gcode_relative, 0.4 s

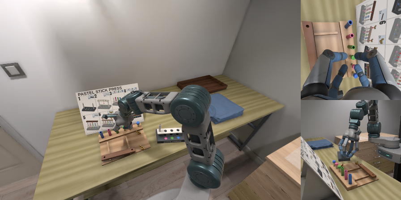R 561 148 143, 39 19 -90, 66 -74 13, 35, tips 0 -27 158, 27 0 157, 0 27 158, -27 0 158. Base. Camera 22 136 725, 75 -24 -61, -31 -95 0

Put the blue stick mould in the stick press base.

G91 G1 X22.5 Y82.4 Z-9.7 A-6.7 B13.6 C2.2 S35.7
